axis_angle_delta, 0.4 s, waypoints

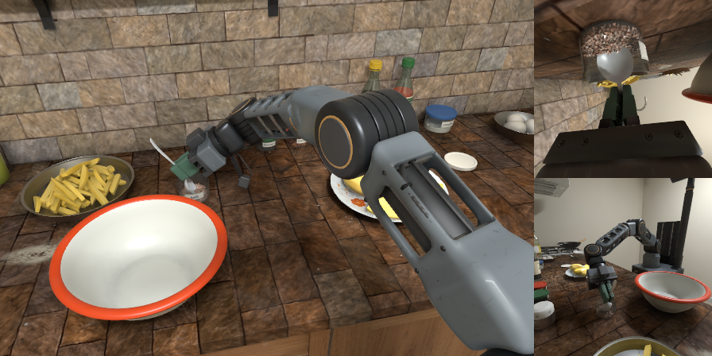R 659 327 72, 11 81 -58, -99 13 -1, 5. Camera -62 287 526, 81 -16 -57, -21 -98 -1

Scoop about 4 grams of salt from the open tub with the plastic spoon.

position: 0.0 0.1 -0.7; rotation: -0.99 0.16 0.00 16.8; gripper: 0.0
